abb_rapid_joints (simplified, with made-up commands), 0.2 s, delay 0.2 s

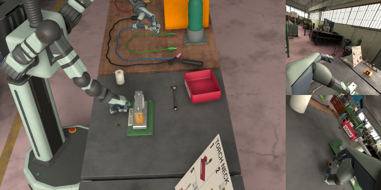R joints 139 -2 -1 117 -25 8 -36, 489 -108 1, 0 0 -100, 76 65 0, 14, tips 14 20 90, 15 58 91, 6 36 61, -8 34 54. L joints 145 48 53 108 17 -7 19, 549 76 319, 11 -90 -43, -99 -12 1, 81, tips 13 11 103, 20 -89 104, 5 -89 105, -9 -33 56. Torso joints 641. Base. Camera 1237 -1260 1247, -36 67 -65, 91 41 -8
T_ROB_R: MoveAbsJ [138.6,-1.9,-1.0,116.8,-24.8,8.0,-36.0], v10, fine, tool0;
T_ROB_R: g_MoveTo 14.2;
T_ROB_R: Set_thumb [14.4,20.4,90.5];
T_ROB_R: Set_index [14.6,57.8,91.3];
T_ROB_R: Set_middle [5.5,36.5,61.2];
T_ROB_R: Set_ring [-8.3,34.2,53.6];
T_ROB_L: MoveAbsJ [145.3,47.9,52.5,108.2,17.3,-6.7,18.7], v10, fine, tool0;
T_ROB_L: g_MoveTo 80.6;
T_ROB_L: Set_thumb [12.6,10.6,103.2];
T_ROB_L: Set_index [19.7,-88.9,104.3];
T_ROB_L: Set_middle [5.3,-89.4,105.3];
T_ROB_L: Set_ring [-8.7,-33.4,55.9];
Set_torso [640.6];
Set_base [0.0,0.0,0.0];

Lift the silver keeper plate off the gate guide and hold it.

T_ROB_R: MoveAbsJ [148.9,-2.9,-0.1,119.0,-22.5,2.1,-28.8], v300, fine, tool0;
T_ROB_R: g_MoveTo 13.9;
T_ROB_R: Set_thumb [14.2,21.1,90.2];
T_ROB_R: Set_index [14.3,57.5,91.0];
T_ROB_R: Set_middle [5.5,36.7,62.0];
T_ROB_R: Set_ring [-8.9,34.3,55.3];
T_ROB_L: MoveAbsJ [145.3,47.9,52.5,108.3,17.3,-6.6,18.8], v10, fine, tool0;
T_ROB_L: Set_thumb [12.6,10.3,103.3];
T_ROB_L: Set_index [19.2,-89.0,104.3];
T_ROB_L: Set_middle [4.8,-89.5,105.3];
T_ROB_L: Set_ring [-8.7,-33.4,55.8];
Set_base [-0.1,0.0,0.0];
